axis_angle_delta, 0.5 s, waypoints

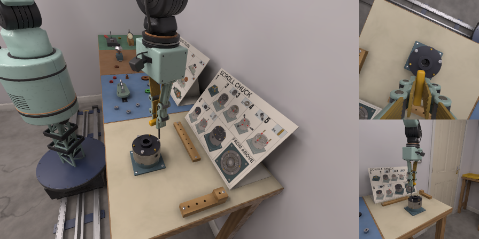R -219 -766 1057, 0 0 -100, 61 79 0, 14. Base. Camera -640 -920 1419, 77 15 -62, 27 -96 9

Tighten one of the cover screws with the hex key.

position: 0.0 0.0 0.0; rotation: 0.00 0.00 1.00 47.9; gripper: 1.2
base: 0.0 0.0 0.0
